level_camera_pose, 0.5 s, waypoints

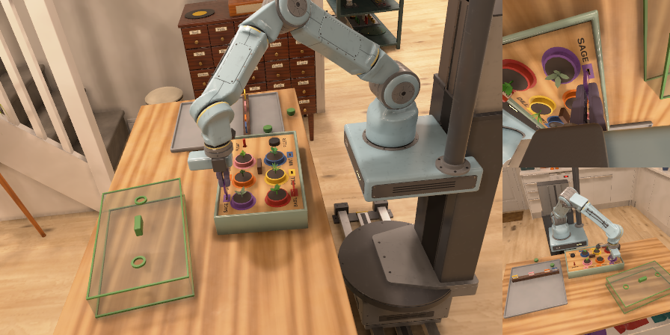R -140 654 889, 1 100 0, -100 1 1, 4. Base. Camera 760, -6 57 82, 99 11 0
R465663472501600500400501501004 B500500500

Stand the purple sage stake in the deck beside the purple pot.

R464667472500600501400500501000
